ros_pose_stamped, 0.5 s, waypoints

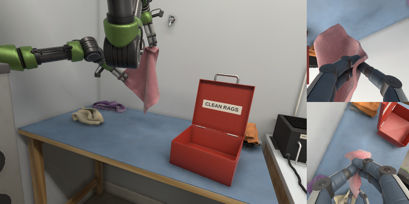R 565 -107 440, 22 -28 -94, -85 -52 -4, 0, tips 0 -7 145, 12 -2 143, -12 6 146. L 535 20 270, 67 -42 -61, 64 75 17, 0, tips 0 7 146, 12 -3 148, -12 -4 147. Base. Camera -257 -481 397, 89 38 -25, 41 -91 7
right_pose: {position: {x: 0.5648, y: -0.1074, z: 0.4398}, orientation: {x: 0.857, y: -0.483, z: 0.166, w: 0.069}}
right_gripper: {position: 0.0000}
right_thumb: {thumb_x: 0.0000, thumb_y: -0.0067, thumb_z: 0.1445}
right_index: {index_x: 0.0115, index_y: -0.0018, index_z: 0.1434}
right_middle: {middle_x: -0.0115, middle_y: 0.0064, middle_z: 0.1463}
left_pose: {position: {x: 0.5349, y: 0.0204, z: 0.2700}, orientation: {x: 0.344, y: 0.830, z: -0.076, w: 0.432}}
left_gripper: {position: 0.0000}
left_thumb: {thumb_x: 0.0000, thumb_y: 0.0065, thumb_z: 0.1457}
left_index: {index_x: 0.0115, index_y: -0.0034, index_z: 0.1476}
left_middle: {middle_x: -0.0115, middle_y: -0.0042, middle_z: 0.1465}
base: {forward: 0.0000, left: 0.0000, turn_left: 0.000}

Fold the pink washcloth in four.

right_pose: {position: {x: 0.5461, y: -0.1476, z: 0.4092}, orientation: {x: 0.851, y: -0.511, z: 0.114, w: 0.042}}
right_thumb: {thumb_x: 0.0000, thumb_y: 0.0166, thumb_z: 0.1302}
right_index: {index_x: 0.0115, index_y: -0.0128, index_z: 0.1370}
right_middle: {middle_x: -0.0115, middle_y: -0.0139, middle_z: 0.1361}
left_pose: {position: {x: 0.5138, y: 0.0308, z: 0.2892}, orientation: {x: 0.469, y: 0.828, z: -0.045, w: 0.303}}
left_thumb: {thumb_x: 0.0000, thumb_y: -0.0197, thumb_z: 0.1298}
left_index: {index_x: 0.0115, index_y: 0.0191, index_z: 0.1354}
left_middle: {middle_x: -0.0115, middle_y: 0.0154, middle_z: 0.1363}
base: {forward: -0.0001, left: 0.0001, turn_left: 0.000}
